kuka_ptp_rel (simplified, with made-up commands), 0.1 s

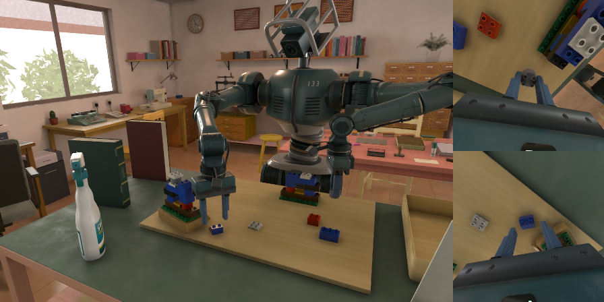R joints 89 7 -106 45 -79 78 -12, 609 -90 59, 1 0 -100, 75 -66 1, 50. L joints 105 52 -118 130 -93 72 4, 338 189 79, 0 0 -100, -95 -31 0, 29. Torso joints 490. Base. Camera 1236 281 474, -85 -44 -29, -46 89 -3

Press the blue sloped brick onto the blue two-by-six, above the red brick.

R: PTP_REL {A1 0.02, A2 0.06, A3 0.00, A4 0.10, A5 -0.01, A6 -0.02, A7 0.04}
L: PTP_REL {A1 1.57, A2 -1.74, A3 2.19, A4 0.59, A5 2.70, A6 1.60, A7 -0.74}
L: GRIP(0.3)
